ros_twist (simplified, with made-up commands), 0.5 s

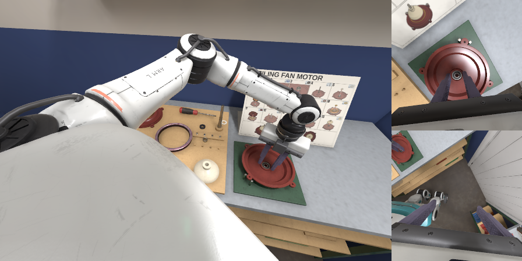R 272 -379 430, 0 0 -100, 0 -100 0, 128. L 524 107 40, 0 0 -100, 23 -97 0, 38. Base. Head 49 46. Camera 122 61 527, 45 53 -72, 76 -65 0

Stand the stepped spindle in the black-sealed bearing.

right_twist: {linear: {x: 0.000, y: 0.000, z: 0.000}, angular: {x: 0.00, y: 0.00, z: 0.00}}
right_gripper: {position: 0.128}
left_twist: {linear: {x: 0.005, y: 0.052, z: 0.079}, angular: {x: 0.00, y: 0.00, z: 0.00}}
left_gripper: {position: 0.038}
cmd_vel: {linear: {x: 0.000, y: 0.000}, angular: {z: 0.000}}
head: {pan: 0.00, tilt: 0.00}
